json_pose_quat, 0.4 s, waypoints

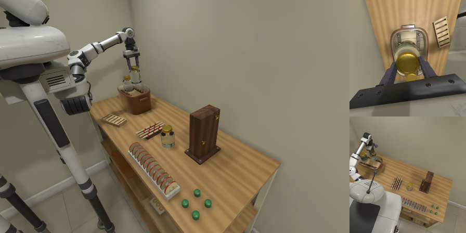R 739 274 1148, -1 0 -100, -100 -3 1, 57. Base. Camera 73 -778 1456, 61 60 -53, 68 -73 -4
{"arm": {"position": [0.739, 0.274, 1.148], "rotation": [0.005, 0.718, -0.696, -0.001], "gripper": 0.057}, "base": [0.000, 0.000, 0.000]}

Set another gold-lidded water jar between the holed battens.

{"arm": {"position": [0.735, 0.326, 1.108], "rotation": [0.003, 0.687, -0.726, -0.002], "gripper": 0.047}}
